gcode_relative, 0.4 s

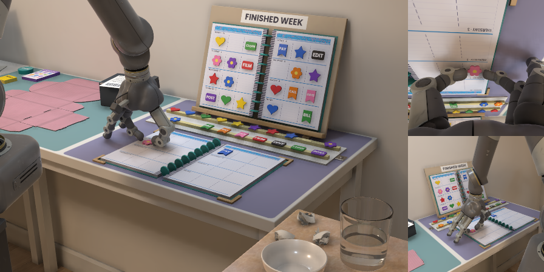R 472 -218 15, 18 -2 -98, 41 91 5, 31, tips 0 -30 158, 30 111 167, 0 24 161, -30 111 167. Base. Camera -916 -667 589, 91 20 -36, 21 -98 -2

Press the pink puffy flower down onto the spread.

G91 G1 X9.8 Y22.2 Z7.8 A6.3 B7.2 C0.8 S39.7
M100 (thumb) 0.0 1.7 0.0
M100 (index) 0.0 8.2 -6.5
M100 (middle) 0.0 0.2 -0.9
M100 (ring) 0.0 8.6 -6.7
